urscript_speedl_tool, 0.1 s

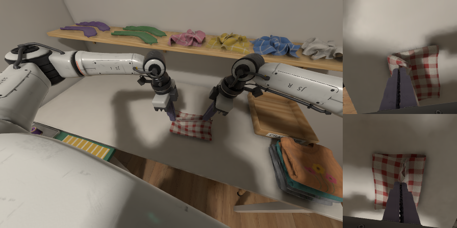R 159 403 329, -18 98 13, -30 7 -95, 3. L 8 412 333, 22 98 1, 28 -7 96, 3. Base. Head 24 49. Camera 1288, 0 76 65, 100 0 0

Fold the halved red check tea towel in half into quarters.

speedl(in_tool([0.016, -0.042, 0.031, -0.07, 0.02, 0.01]), a=5) # right
rq_move(246) # right
speedl(in_tool([-0.007, 0.046, 0.021, 0.06, -0.05, -0.01]), a=5) # left
rq_move(255) # left
set_base([0.000, 0.000, 0.00])
set_head([0.00, 0.00])
